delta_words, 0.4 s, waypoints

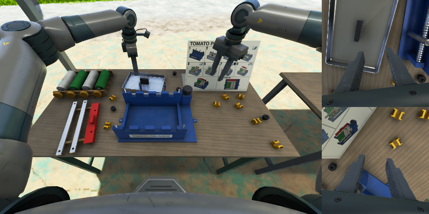R 288 385 503, 0 100 0, 51 0 -86, 44. L -147 425 600, 0 100 -1, 21 -1 -98, 46. Base. Head 0 52. Camera 566, 0 79 61, 100 0 0

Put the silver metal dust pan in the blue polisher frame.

R right 120 down 71 away 4 cw 33 tipright 1 L right 34 down 67 away 48 tipaway 1 cw 22 B500500500 E501500
